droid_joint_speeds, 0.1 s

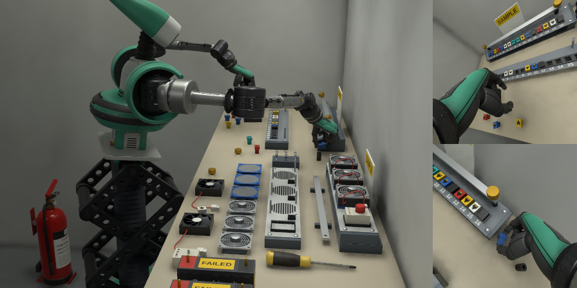R joints 98 40 -101 80 68 -45 62, 672 -149 896, 3 27 -96, 100 -10 1, 14, tips 15 25 124, 15 63 126, 7 44 68, -10 40 60, -21 40 54. L joints 128 69 -112 123 72 -68 59, 498 224 1012, 0 0 -100, -100 0 0, 19, tips 15 -23 124, 15 -71 125, 6 -43 74, -10 -40 66, -21 -39 60. Torso joints 228. Base. Camera -239 -1830 1509, 27 91 -31, 96 -29 -1

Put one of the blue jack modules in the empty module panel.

[0.13, 0.13, 0.08, 0.25, 0.02, -0.20, 0.04, 1.00, 0.000, 0.000, 0.000, 0.000, 0.000, 0.000, 0.000, 0.000, 0.000, 0.000, 0.000, 0.000, 0.000, 0.000, 0.000, 0.00, -0.01, 0.00, 0.00, 0.00, 0.00, 0.00, 0.80, 0.000, 0.000, 0.000, 0.000, 0.000, 0.000, 0.000, 0.000, 0.000, 0.000, 0.000, 0.000, 0.000, 0.000, 0.000, 0.000, 0.000, 0.000, 0.00]
